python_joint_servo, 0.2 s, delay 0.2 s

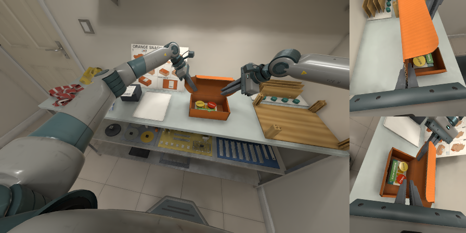R joints 104 49 -103 108 -89 47 -38, 685 -155 1019, 40 47 -79, 89 3 46, 10. L joints 81 18 -72 62 -79 75 -48, 766 -5 964, 2 -58 -82, -100 -4 0, 2. Torso joints 672. Base. Head 10 48. Camera 134 13 1395, 66 12 -75, 17 -98 0
right.servo_j([1.811, 0.852, -1.799, 1.880, -1.552, 0.826, -0.667])
right.gripper.move(0.010)
left.servo_j([1.420, 0.311, -1.263, 1.075, -1.378, 1.302, -0.840])
left.gripper.move(0.002)
torso.move(0.672)
base.move(0.000, 0.000, 0.000)
head.move(0.176, 0.837)

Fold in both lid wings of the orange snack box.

right.servo_j([1.830, 0.871, -1.782, 1.567, -1.169, 1.164, -1.021])
right.gripper.move(0.023)
left.servo_j([1.420, 0.311, -1.264, 1.076, -1.379, 1.301, -0.838])
left.gripper.move(0.000)
head.move(0.178, 0.837)
